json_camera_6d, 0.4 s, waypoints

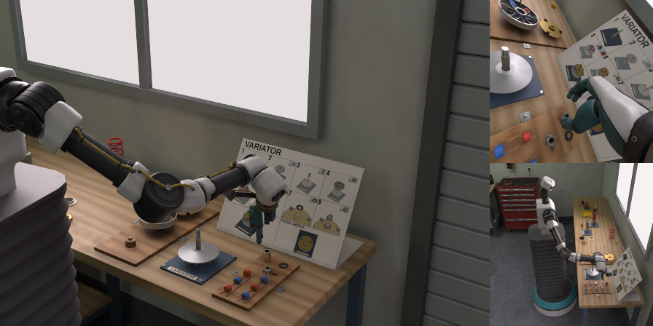R 35 199 1881, -1 92 39, -12 -39 91, 42, tips 15 17 124, 23 73 125, 6 74 125, -10 40 66, -21 39 59. Base. Camera 1028, 0 -92 -40
{"arm": {"position": [0.035, 0.199, 1.881], "rotation": [-0.992, 0.041, -0.116, -0.122, -0.389, 0.913], "gripper": 0.042, "thumb": [0.015, 0.017, 0.124], "index": [0.023, 0.073, 0.125], "middle": [0.006, 0.074, 0.125], "ring": [-0.010, 0.040, 0.066], "little": [-0.021, 0.039, 0.059]}, "base": [0.000, 0.000, 0.000]}

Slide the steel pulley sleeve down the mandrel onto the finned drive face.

{"arm": {"position": [0.063, 0.230, 1.896], "rotation": [-0.997, -0.033, 0.074, 0.081, -0.389, 0.918], "gripper": 0.043, "thumb": [0.015, 0.018, 0.124], "index": [0.023, 0.076, 0.125], "middle": [0.006, 0.076, 0.125], "ring": [-0.010, 0.040, 0.067], "little": [-0.021, 0.039, 0.059]}, "base": [0.000, 0.000, 0.000]}
